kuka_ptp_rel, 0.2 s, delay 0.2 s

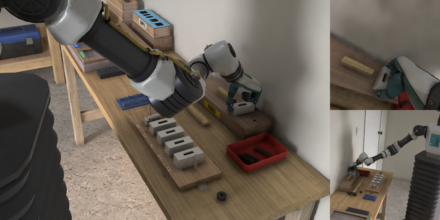R joints 8 43 62 9 -59 69, 374 -675 869, 0 0 -100, 26 -96 0, 46, tips 15 5 125, 15 90 125, 6 44 71, -10 40 62, -21 39 56. Torso joints 462. Base. Camera -588 -323 1504, 83 -9 -55, -10 -99 1

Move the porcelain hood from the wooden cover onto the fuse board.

PTP_REL {A1 -1.50, A2 1.36, A3 3.67, A4 1.24, A5 -2.49, A6 0.90}
GRIP(32.3)
SET_thumb({thumb_x -0.7, thumb_y -7.1, thumb_z 0.0})
SET_index({index_x 0.3, index_y 5.9, index_z 0.1})
SET_middle({middle_x 0.0, middle_y 0.1, middle_z -2.9})
SET_ring({ring_x 0.1, ring_y 0.0, ring_z -1.7})
SET_little({little_x -0.5, little_y -0.7, little_z -1.4})
